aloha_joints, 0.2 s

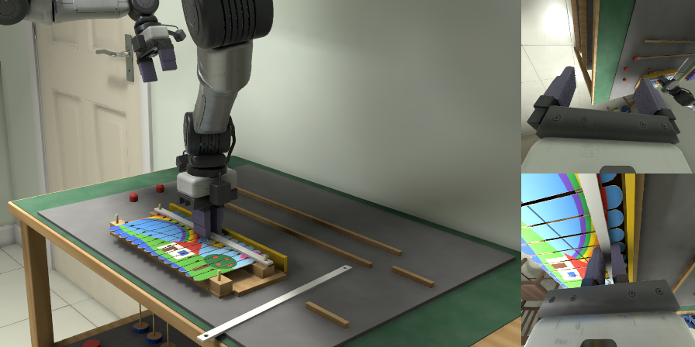R joints 5 48 -84 99 13 -52 -28, 127 -263 47, 0 0 -100, 96 28 0, 14. L joints -33 24 14 122 50 -84 15, 223 330 235, 10 -38 -92, 22 -89 40, 94. Torso joints 659. Base. Camera -268 -1322 492, 41 87 -29, 91 -42 1
[-0.584, 0.419, 0.237, 2.134, 0.870, -1.474, 0.266, 1.00, 0.094, 0.846, -1.458, 1.729, 0.227, -0.906, -0.497, 0.14, 0.659, 0.000, 0.000, 0.000]

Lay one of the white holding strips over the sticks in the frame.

[-0.584, 0.419, 0.237, 2.134, 0.870, -1.474, 0.266, 1.00, 0.094, 0.846, -1.458, 1.729, 0.227, -0.906, -0.496, 0.30, 0.659, 0.000, 0.000, 0.000]
